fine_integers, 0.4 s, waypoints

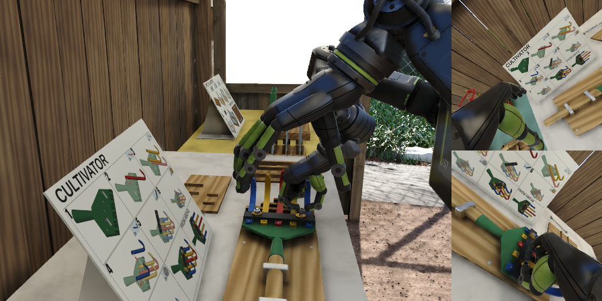R 384 -39 64, 0 0 -100, 100 2 0, 4, tips 17 30 107, 20 54 107, 6 45 63, -10 43 56, -22 42 51. L 403 329 272, 0 0 -100, -100 0 0, 96, tips 15 12 123, 21 -106 124, 4 -106 125, -13 -107 122, -28 -104 102. Base. Camera 406 814 451, 16 -95 -28, -99 -16 -1
38425,-3871,6355,-21960,-22391,-16,398,1730,3042,10735,2024,5377,10694,635,4502,6250,-1016,4280,5568,-2196,4207,5085,40272,32901,27208,22211,-22185,-22,9600,1505,1198,12309,2109,-10566,12423,400,-10620,12530,-1253,-10689,12155,-2814,-10438,10222,0,0,0

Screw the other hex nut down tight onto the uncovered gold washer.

38473,-3872,6161,-21958,-22378,14,0,1792,3472,10405,2019,5000,10455,635,4455,6275,-1027,4301,5528,-2134,4162,5096,40252,32865,27229,22208,-22185,-40,9600,1505,1196,12310,2109,-10566,12424,400,-10620,12530,-1253,-10689,12155,-2814,-10438,10222,-1,0,0
